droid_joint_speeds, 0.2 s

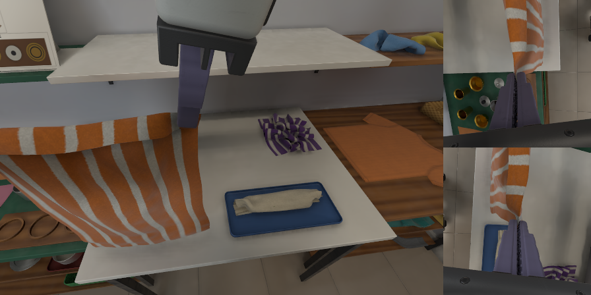R joints 129 23 -79 109 -65 91 6, 348 -6 1231, 30 18 -94, 95 -9 28, 2. L joints 111 67 -59 116 115 -112 -31, 356 278 1231, 28 -17 -94, -96 -2 -28, 3. Torso joints 395. Base. Head -10 45. Camera 150 -14 1366, 70 -12 -71, -17 -99 0

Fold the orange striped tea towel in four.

[-0.13, 0.04, -0.08, -0.01, -0.19, -0.09, -0.10, 1.00, -0.15, -0.01, -0.05, -0.03, -0.20, 0.13, -0.13, 1.00, 0.000, 0.000, 0.000, 0.00, 0.00, 0.00]
